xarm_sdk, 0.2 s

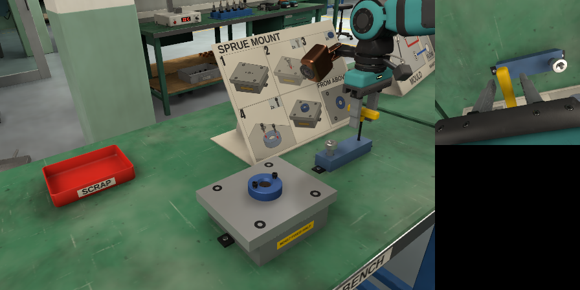R 625 -266 86, 0 0 -100, 33 94 0, 46. Camera 457 479 422, 56 -68 -48, -79 -60 -7
arm.set_servo_cartesian([624.8, -265.8, 86.2, 179.9, -0.2, 160.5])
arm.set_gripper_position(356)

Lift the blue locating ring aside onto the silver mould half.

arm.set_servo_cartesian([624.8, -266.3, 88.8, 179.9, -0.1, 160.5])
